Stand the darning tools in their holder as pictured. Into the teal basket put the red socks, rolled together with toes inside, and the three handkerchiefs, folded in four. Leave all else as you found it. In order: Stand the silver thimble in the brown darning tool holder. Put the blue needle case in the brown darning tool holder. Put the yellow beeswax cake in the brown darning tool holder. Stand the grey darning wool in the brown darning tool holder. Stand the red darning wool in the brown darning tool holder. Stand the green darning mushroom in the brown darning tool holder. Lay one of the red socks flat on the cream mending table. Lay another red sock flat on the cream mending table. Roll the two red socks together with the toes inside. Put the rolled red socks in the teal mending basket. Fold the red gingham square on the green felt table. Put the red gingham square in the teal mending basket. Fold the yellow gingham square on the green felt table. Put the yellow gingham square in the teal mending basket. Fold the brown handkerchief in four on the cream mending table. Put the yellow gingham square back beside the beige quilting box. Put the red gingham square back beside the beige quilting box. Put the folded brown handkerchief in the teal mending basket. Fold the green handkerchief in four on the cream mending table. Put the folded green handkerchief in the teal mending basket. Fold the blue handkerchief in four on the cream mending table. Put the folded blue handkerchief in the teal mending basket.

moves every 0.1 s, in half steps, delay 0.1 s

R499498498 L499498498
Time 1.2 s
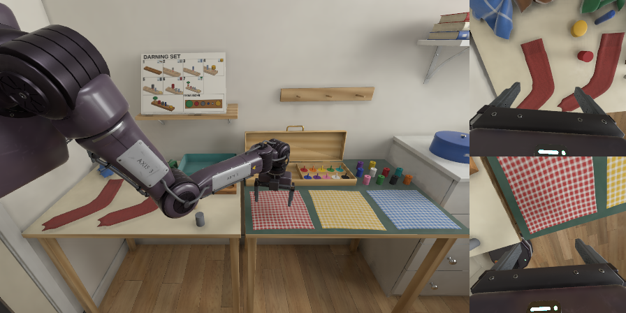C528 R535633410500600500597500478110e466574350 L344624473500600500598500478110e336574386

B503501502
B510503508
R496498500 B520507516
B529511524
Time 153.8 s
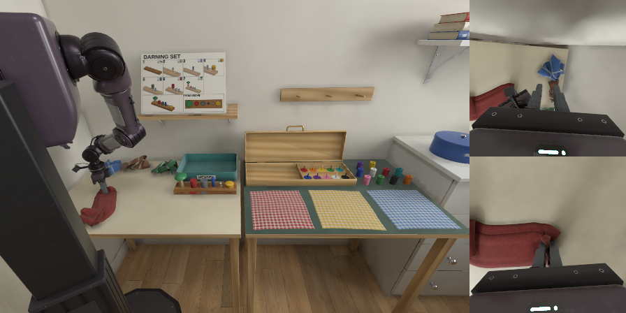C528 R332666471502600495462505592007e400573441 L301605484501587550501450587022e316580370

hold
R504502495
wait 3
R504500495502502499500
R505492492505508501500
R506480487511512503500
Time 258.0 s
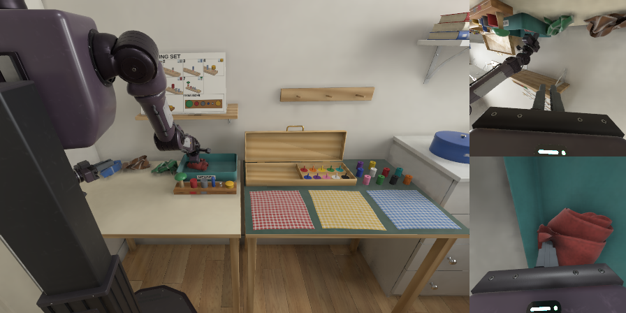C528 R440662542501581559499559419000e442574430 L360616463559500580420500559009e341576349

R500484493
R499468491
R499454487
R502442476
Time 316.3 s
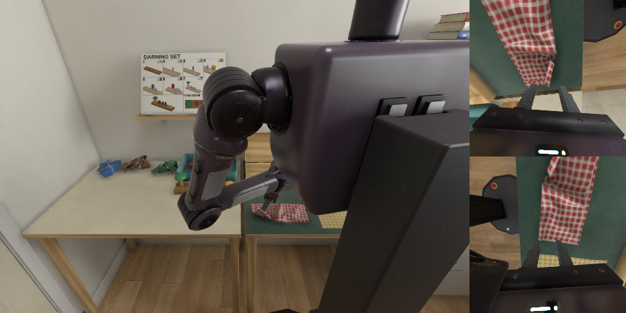C528 R572651423498600500487500599033e645562420 L530649425473595516464505407046e478592357

R499514482501518497500 L495508503495526508500
R500514484499516498500 L498506501497524506500
R500514488500510500500 L498506501498514504500
R499514491500504500500 L497506499
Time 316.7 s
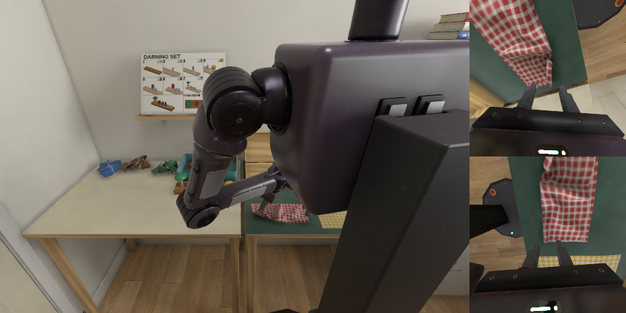C528 R572654420500600500500500600033e644565419 L529651426471594518447500415046e477591358

R499514494e495500503 L497506499
R498512497
L499502498
hold
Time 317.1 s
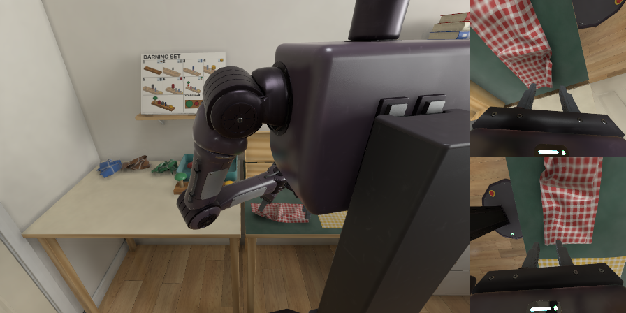C528 R572657419500600500501500600033e643565419 L529652427471594518447499415046e477591358

hold
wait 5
R501504497 L497504499
R501510497 L496512500
R501518497 L492520502
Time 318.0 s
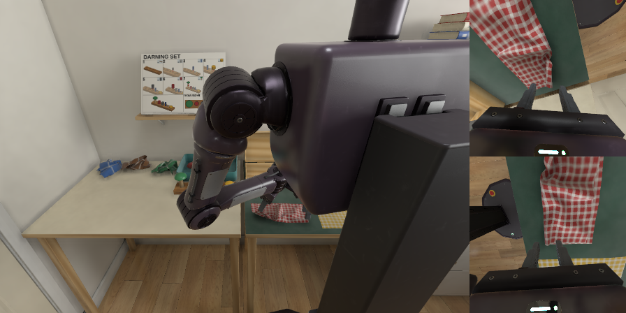C528 R572658419500600500501500600033e643566418 L528653427471594518447500415046e477591358

R499524498 L490526503
R499526498 L490530503
R499526498 L490528503
R500520496 L492522502
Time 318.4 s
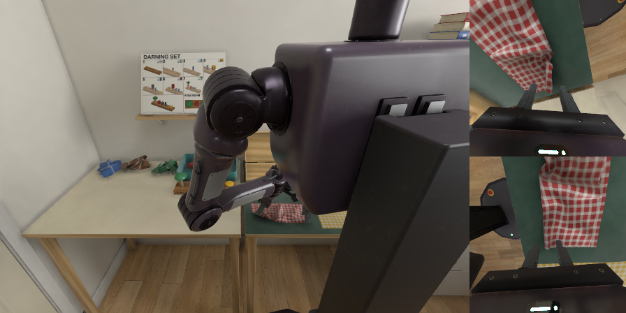C528 R572663419500600500501500600033e643567417 L527658428471594518447499415046e479592357

R500514496 L494514501
L497506499
hold
hold
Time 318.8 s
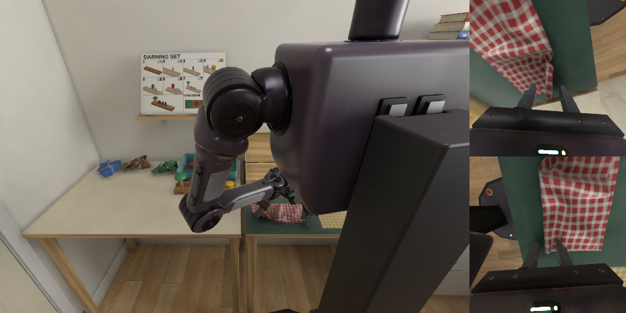C528 R572666419500600500501500600033e642568417 L525662429471594518447499415046e479592356

R500498500502500499467 L499498498500500500460
L499498498500500500460
R499500498500500500500 L501500497502500499460
L501500497
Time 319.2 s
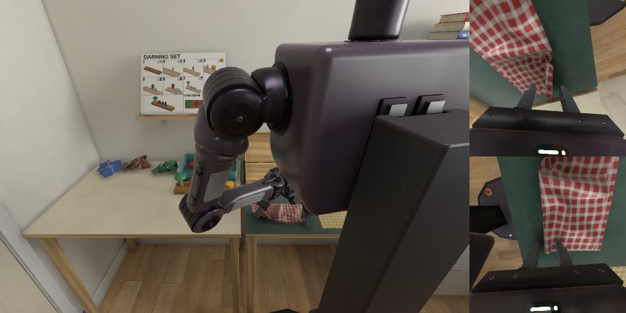C528 R572666419500600500501500600033e642568417 L525662429471594518447500415046e479592356

L499498498500500500460
hold
R501498497
hold
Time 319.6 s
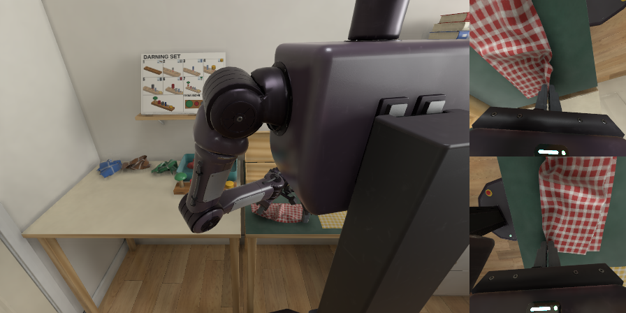C528 R571666419499600500501500600003e642568417 L525662428471594518447500415003e479592356

hold
hold
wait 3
R504502495 L501496497
R504490495e498488501 L501486497e505490501
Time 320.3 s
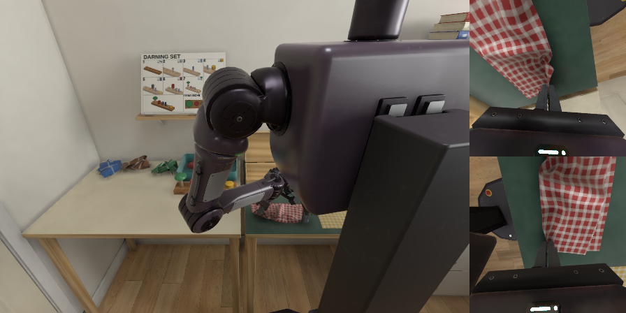C528 R571666419499600501501499600003e642568417 L525662428471594518447500415002e479592356

R504474495e497470502 L499470498e507472500
R501458497e498458501 L501456497e504460502
R499450498e499456503 L501452497e501456502
R499454498e499458503 L499454498e501458502
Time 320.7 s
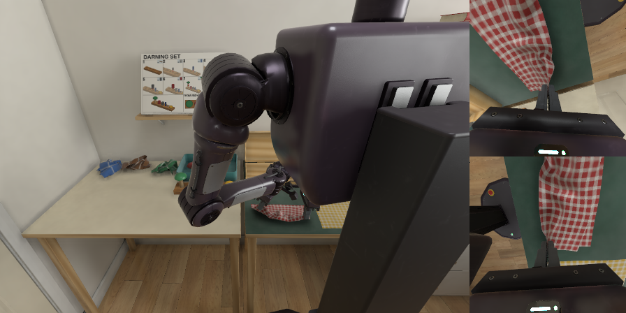C528 R572659419500600500501500600002e642563417 L526655428471594518447500415002e479587356

R499464498e498460501 L499462498e504460500
R499478498e497472499 L499478498e507472500
hold
hold
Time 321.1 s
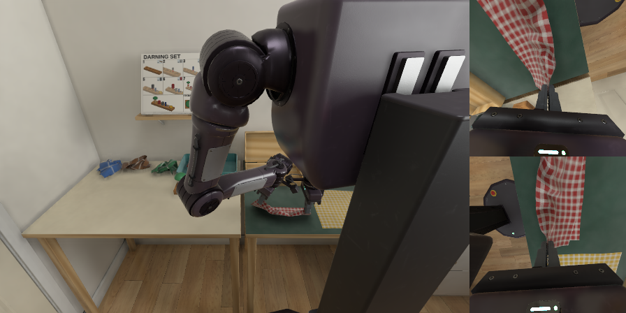C528 R572653419500600500501500600002e642554417 L525648428471594518447500415002e480579356

hold
hold
R500496500 L500498500
R499484505501504502500 L495490508496492489500
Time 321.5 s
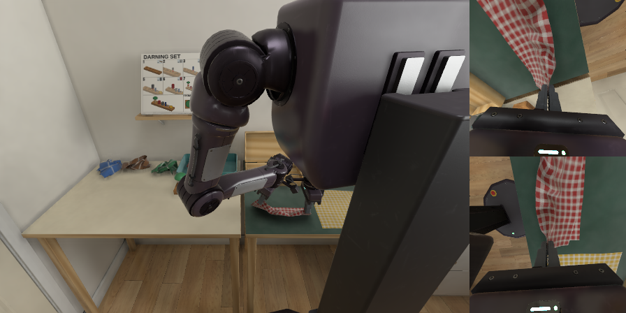C528 R572653419500600500501500600002e642554417 L525648428471594518447500415002e480579356

R496470514502508503500 L489482516492484479500
R494466522502508503500 L481480518492480475500
R491468528502506503500 L478476522495478475500
R490468534504504502500 L477476523496476477500
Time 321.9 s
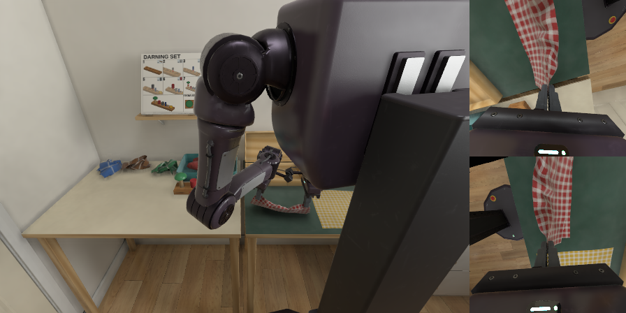C528 R571647423497600501506499600002e644553417 L523645432484598510458502409002e487581349

R489470537504502502500 L478478522497474479500
R492472537504498502500 L478480518499474479500
R492474537505494501500 L480480514500474481500
R492476537505492501500 L481480511500472481500
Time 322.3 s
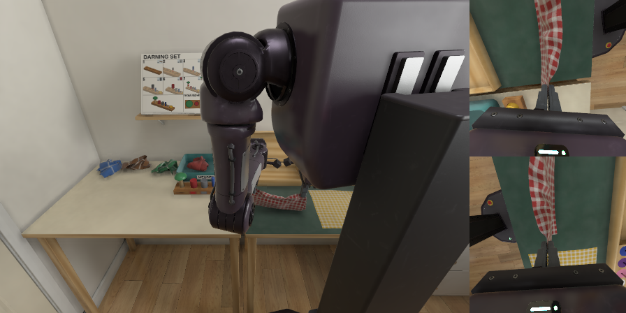C528 R569641431496600504506496600002e643550420 L518640437500600507477506403002e499583345

R490478538506492503500 L482482508501470483500
R489478541506490503500 L483482507504470484500
R489478541506486503500 L483482507504470486500
R486478548507478500500 L485482502504470491500
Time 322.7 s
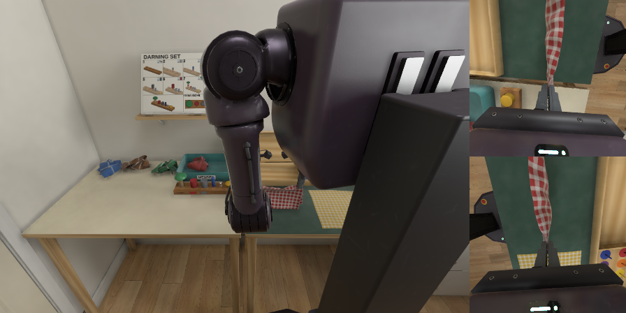C528 R567636440493599508499492600002e643547422 L514637440511599509500509400002e509582344

R484478556507472500500 L486480499505468497500
R479482559505468501500 L487484498505466501500
R477488555504468500500e473480525 L492488498504466502500
R476492554504468500500 L495494496504466502500
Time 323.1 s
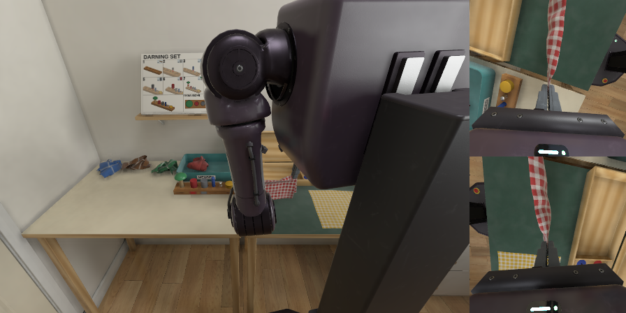C528 R563632453490599510477488597002e640544426 L511633440510598515525513404002e511582342

R476496554504468502500 L497496495504466500500
R477500548504466502500 L499500491503466501500
R475500545504466502500 L504502491504468502500
R476504542503468501500 L507506489504468502500
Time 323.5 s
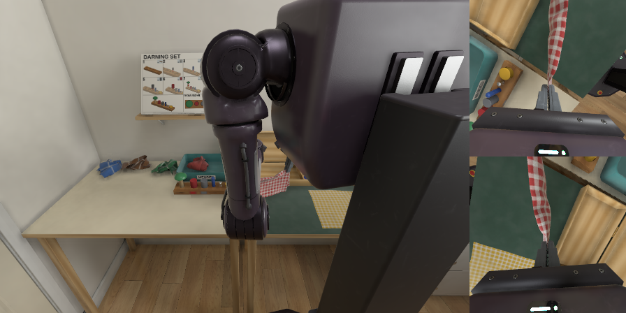C528 R558632464487599510454485587002e634541430 L511633439505598520549515414002e507582339

R475508540503468501500 L509510488503466501500
R473514537504466502500 L511516487500466500500
R474518531503468501500 L512518488501470502500e501500509
R484512516501482502500 L508512490501482502500e505500509
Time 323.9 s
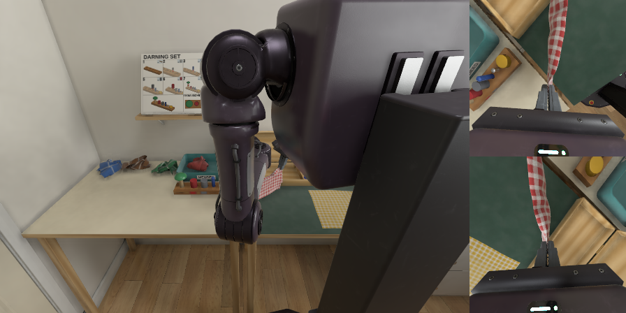C528 R552635474483598508434483573002e626540433 L513636437499598522569517429002e503582338

R495502503501494502500 Le501500506
L501498497500498500500
hold
hold
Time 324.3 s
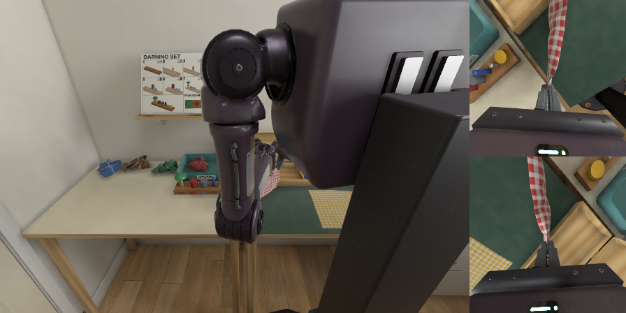C528 R551636475482598507430482569002e622539434 L514637436497597522572518433002e504582338

hold
hold
hold
hold
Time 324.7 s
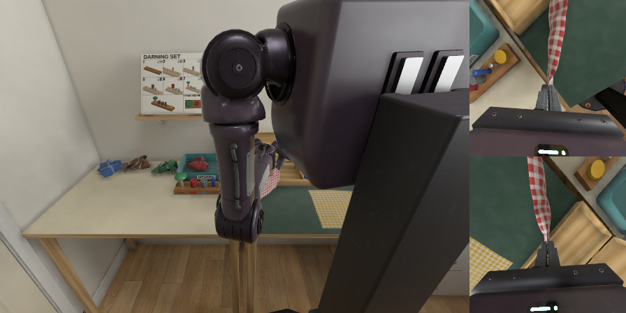C528 R551636475483598507430482569002e622539434 L514637436497597522572517433002e504582338

hold
hold
hold
hold
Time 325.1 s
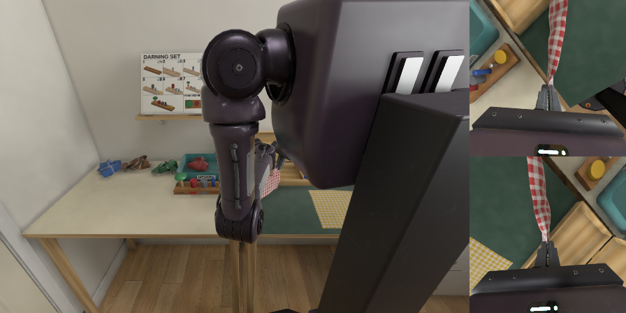C528 R551636475483598507430482569002e622539434 L514637436497597522572517433002e504582338

hold
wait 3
Le494500501
Le488500500
R501502497 L499504498
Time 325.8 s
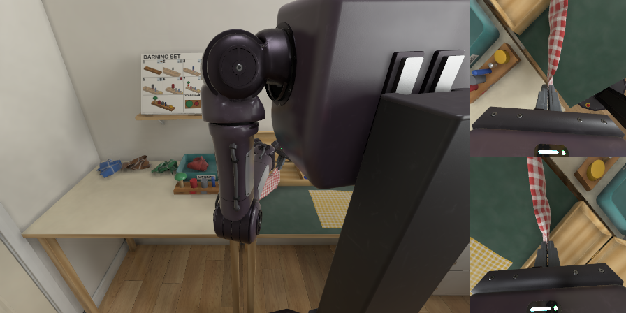C528 R551636475482598507430482569002e622539434 L514637436497597522572518433002e503582338

R501514497504500502500 L501514497504500502500e500500496
R505522492506500506500 L506522494508498505500
R518522483508500509500 L516520484510498508500
R526516473512502512500 L528516472511498510500
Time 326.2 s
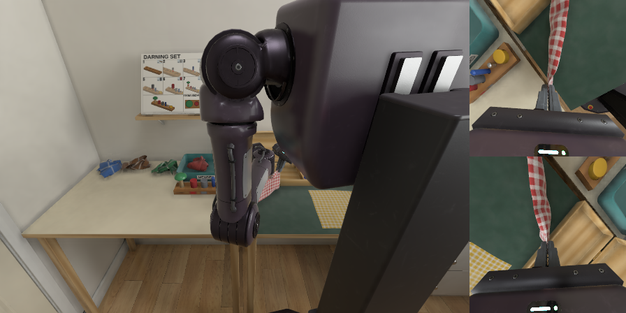C528 R552639474480597510431479569002e624541433 L515640436494597525573521435002e502582336

R534516466512502512500 L532516467512498512500
R534516466513500513500 L534518466513498513500
R532520467513500513500 L533522465513498513500e497500499
R532526467513502513500 L532524467513498513500
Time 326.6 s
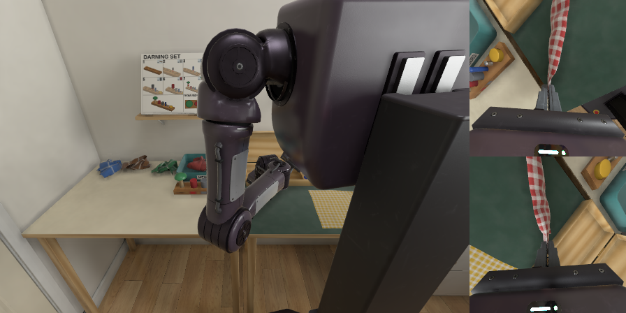C528 R559644468471594519434466567002e638543427 L522644429485593534571534438002e496582334

R532530467513502513500 L532528467513496513500
R532530467513502513500 L529530467513496513500
R531532466514500512500 L529532467512498512500
R530534468515500514500 L530532468512498512500
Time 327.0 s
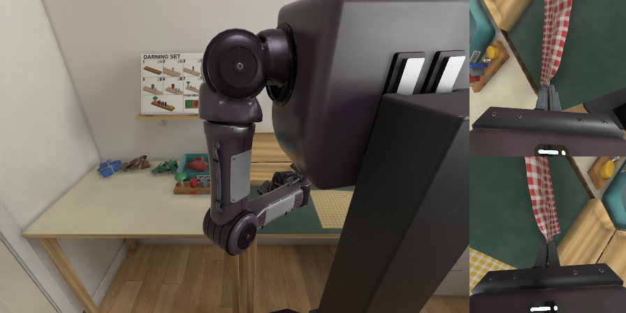C528 R566650461463589528439454564002e650546419 L529651422475587542568547444002e499582333

R528536469514502515500 L528534469513498513500
R528536472513502513500e515512475 L528534472513498513500
R522534475513502513500 L524534474513498513500
R520530479514502512500 L520530479512498512500
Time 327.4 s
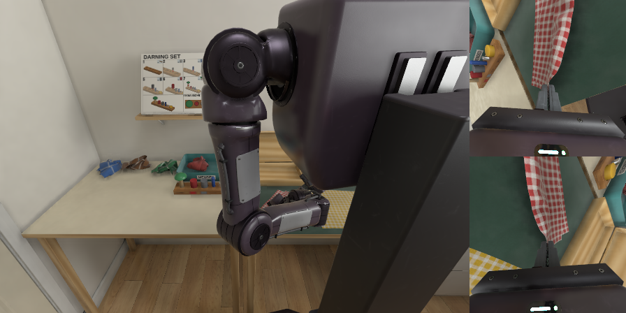C528 R573658455454581536444442559002e656548412 L535659416465580549564558450002e506582333

R518526480513500511500 L517526481511498510500
R513518483510500508500 L513518483510498508500
R507512489506502506500 L507512489506498506500
R503508494 L503508494
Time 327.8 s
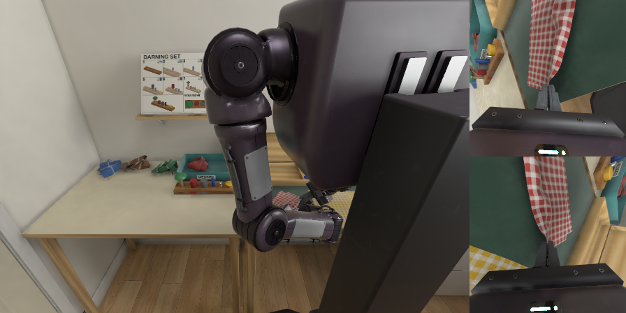C528 R576664451448574543450433555002e657552407 L539664412459573554560567455002e514581334

R500502496501500502500 L501502497501500502500
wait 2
L498500497
R499498498
hold
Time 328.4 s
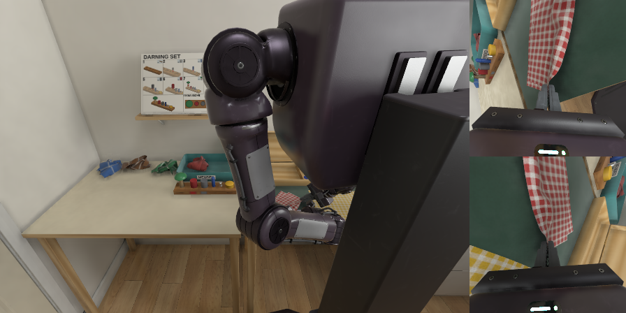C528 R577664451447573543451432554002e657553406 L539664412458572555559568456002e516581335

L498500497
L498502497
hold
hold
R496496500500500500518 L496496500500500500518
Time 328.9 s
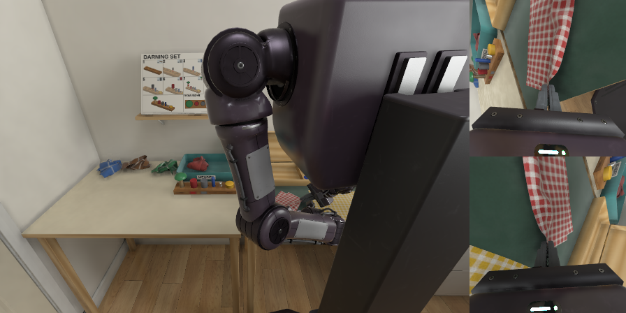C528 R577664451447573543451432554002e657553406 L539665412458572555559568456002e516581335

R493492504 L492492502
R493490504 L490492503
R495492503 L492494502
L496496500
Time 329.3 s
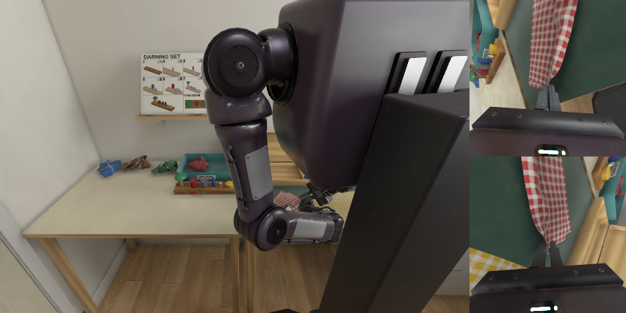C528 R576663452447573543451432554016e657553407 L538664413458572555559568456007e514581335

R501498497 L501496497
R507498491 L507496491
R511496484 L512496486
R514494480 L517496481
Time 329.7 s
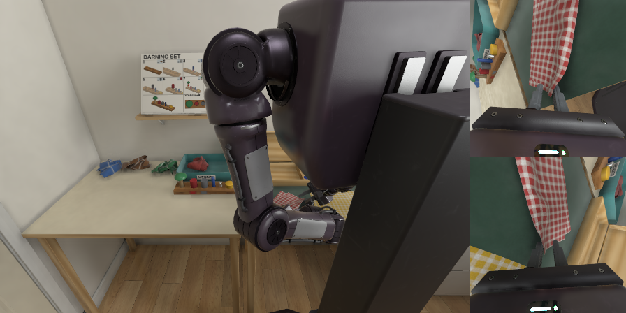C528 R577663451447573543451432554020e657552406 L539663412458572555559568456020e514581334

R517492478 L518492480
R518484480 L517486478
R518476480 L517478478
R513464483 L513466483
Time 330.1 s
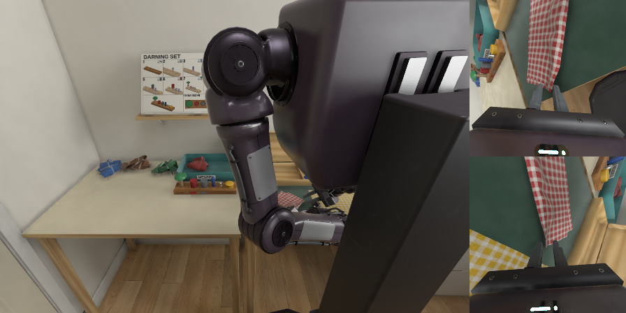C528 R581660447447573543451432554020e661550404 L543661408458572555559568456020e517580333

R509458488 L510458489
R503472494 L503472494
R499490498 L498490497
hold
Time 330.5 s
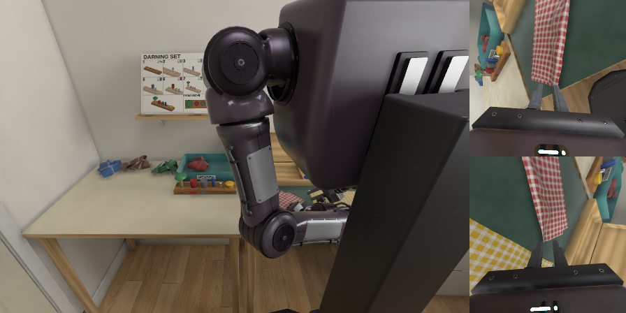C528 R583654445448573543451432554020e666545403 L545654406458572555559568456020e517580330

hold
hold
hold
L502498499
hold
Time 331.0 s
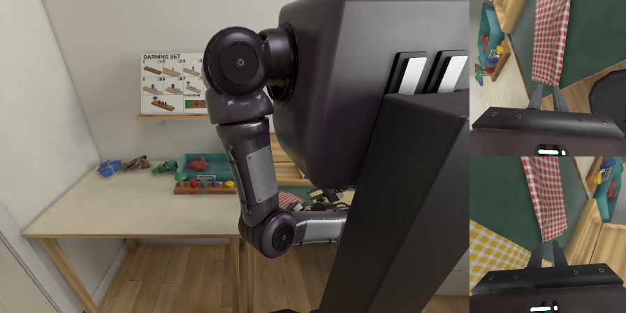C528 R583654445447573543451432554020e666545403 L545654406458572555559568456020e517580330

hold
L497498499
hold
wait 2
Re505510481
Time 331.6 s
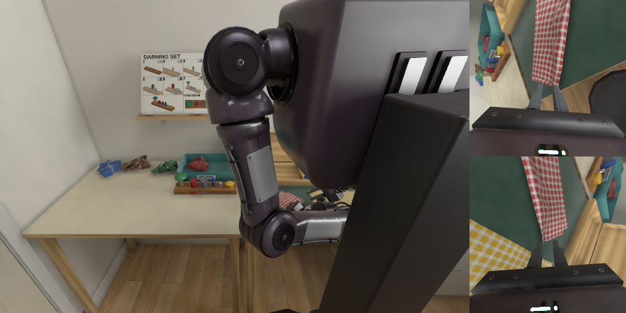C528 R583654445447573543451432554020e666545403 L545654406458572555559568456020e517580330

Re510516466
Re510518462
Re506518464
Re506516464
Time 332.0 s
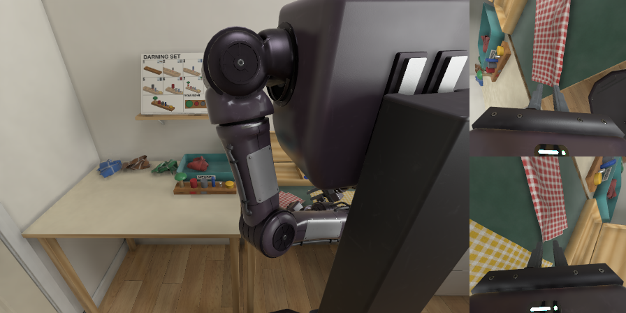C528 R583654445447573543451432554020e668548397 L545654406458572555559568456020e517580330

Re504518463
Re501520462
Re500520461
Re498520462
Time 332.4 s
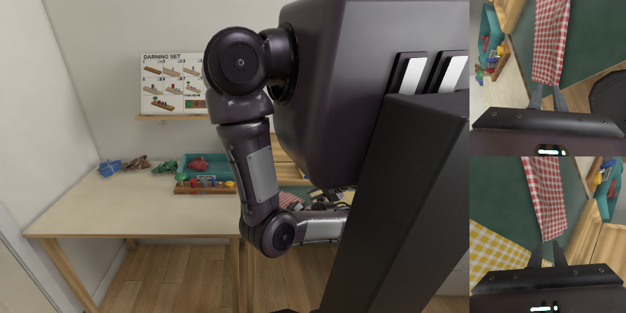C528 R583654445447573543451432554020e668552389 L545654406458572555559568456020e517580330

Re495520461
Re493522457
Re490522455
Re487524454
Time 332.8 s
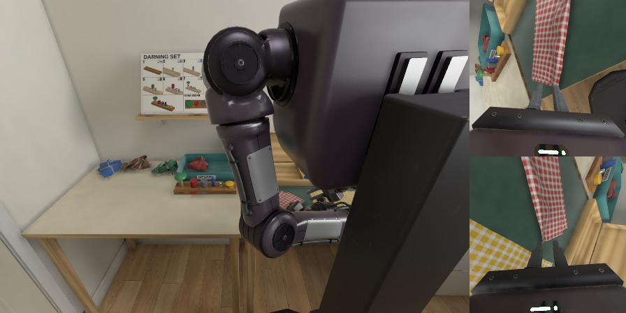C528 R583654445447573543451432554020e668556380 L545654406458572555559568456020e517580330

Re484524454
Re480526454
Re474526452
Re474524455
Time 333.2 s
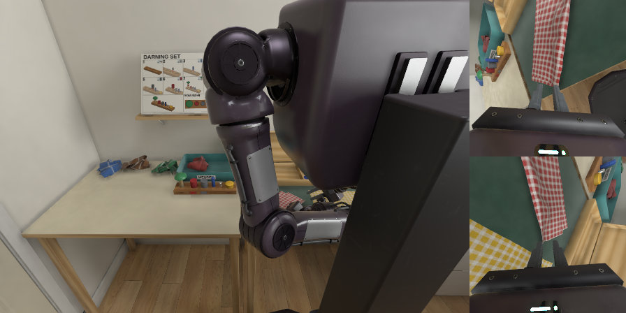C528 R583654445447573543451432554020e664562370 L545654406458572555559568456020e517580330

hold
hold
Re497502495
hold
